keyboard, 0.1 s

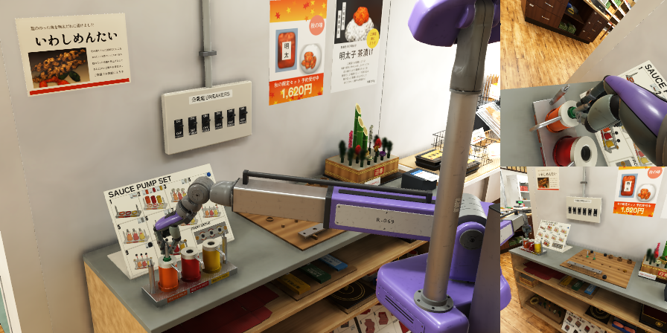R -254 776 1315, 0 100 0, -98 0 20, 0, tips 15 40 121, 23 60 122, 6 47 121, -8 28 64, -17 31 56. Base. Camera 925, 0 36 93, 100 0 0

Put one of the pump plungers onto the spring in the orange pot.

> f3
